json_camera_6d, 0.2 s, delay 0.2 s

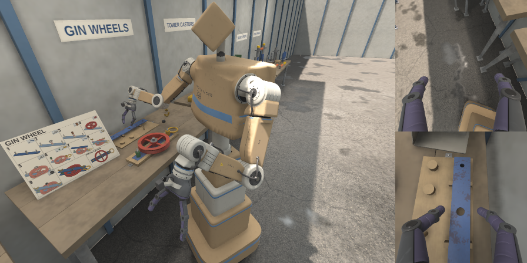R -508 -62 1350, -23 97 8, -85 -24 47, 63, tips 0 -40 146, 0 40 147. L -95 269 563, -33 94 8, -75 -31 59, 126, tips 0 75 146, 0 -74 147. Base. Camera 678, -4 -86 -51
{"right": {"position": [-0.508, -0.062, 1.350], "rotation": [-0.472, -0.043, -0.880, -0.851, -0.240, 0.468], "gripper": 0.063, "thumb": [0.000, -0.040, 0.146], "index": [0.000, 0.040, 0.147]}, "left": {"position": [-0.095, 0.269, 0.563], "rotation": [-0.580, -0.131, -0.804, -0.746, -0.309, 0.589], "gripper": 0.126, "thumb": [0.000, 0.075, 0.146], "index": [0.000, -0.074, 0.147]}, "base": [0.000, 0.000, 0.000]}

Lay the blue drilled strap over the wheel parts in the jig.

{"right": {"position": [-0.505, -0.030, 1.369], "rotation": [-0.473, -0.043, -0.880, -0.850, -0.240, 0.469], "gripper": 0.063, "thumb": [0.000, -0.041, 0.146], "index": [0.000, 0.040, 0.147]}, "left": {"position": [-0.095, 0.269, 0.563], "rotation": [-0.580, -0.131, -0.804, -0.746, -0.309, 0.589], "gripper": 0.126, "thumb": [0.000, 0.075, 0.146], "index": [0.000, -0.074, 0.147]}, "base": [0.000, 0.000, 0.000]}
